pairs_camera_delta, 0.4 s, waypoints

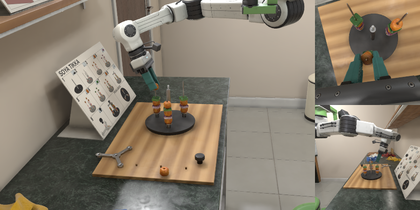R -14 -77 1430, 44 86 27, -27 41 -87, 26. Base. Camera 1494, -6 -91 -41

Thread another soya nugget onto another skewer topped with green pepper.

position x=+2 y=+31 z=+14 grip=+13 | base forward=+0 left=+0 turn_left=+0.0
